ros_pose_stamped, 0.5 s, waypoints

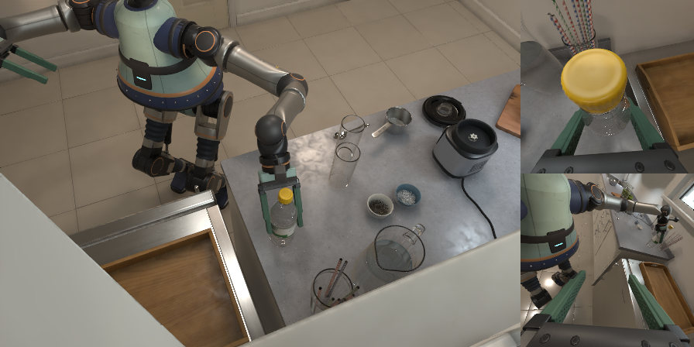R 382 -76 249, -28 77 -57, 77 54 35, 80. L 482 651 125, 53 40 -75, 60 -80 0, 63. Camera 853 754 918, -50 -23 -83, -40 91 0
right_pose: {position: {x: 0.3819, y: -0.0756, z: 0.2493}, orientation: {x: -0.338, y: -0.819, z: -0.342, w: 0.312}}
right_gripper: {position: 0.0800}
left_pose: {position: {x: 0.4818, y: 0.6507, z: 0.1247}, orientation: {x: -0.887, y: -0.298, z: -0.335, w: 0.111}}
left_gripper: {position: 0.0634}

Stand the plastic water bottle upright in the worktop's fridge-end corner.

right_pose: {position: {x: 0.3813, y: -0.0761, z: 0.2494}, orientation: {x: -0.338, y: -0.819, z: -0.342, w: 0.312}}
left_pose: {position: {x: 0.3419, y: 0.5579, z: 0.1233}, orientation: {x: -0.868, y: -0.354, z: -0.324, w: 0.131}}
left_gripper: {position: 0.0575}
